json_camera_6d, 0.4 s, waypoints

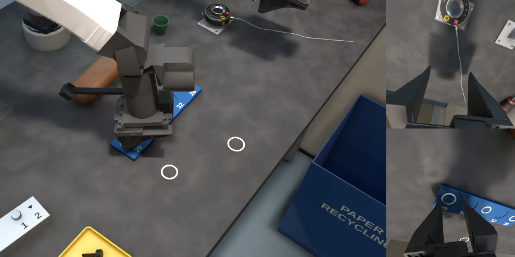R -127 15 891, 5 59 80, 0 -80 59, 39. L 169 -290 1047, -12 59 80, 48 -67 57, 75. Camera 747, 8 -61 -79
{"right": {"position": [-0.127, 0.015, 0.891], "rotation": [-0.999, 0.026, 0.038, 0.001, -0.804, 0.595], "gripper": 0.039}, "left": {"position": [0.169, -0.290, 1.047], "rotation": [-0.867, -0.456, 0.202, 0.483, -0.667, 0.567], "gripper": 0.075}}

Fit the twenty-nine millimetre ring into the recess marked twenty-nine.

{"right": {"position": [-0.127, 0.013, 0.890], "rotation": [-0.999, 0.019, 0.041, 0.008, -0.812, 0.583], "gripper": 0.047}, "left": {"position": [0.169, -0.290, 1.047], "rotation": [-0.867, -0.456, 0.202, 0.483, -0.667, 0.567], "gripper": 0.075}}
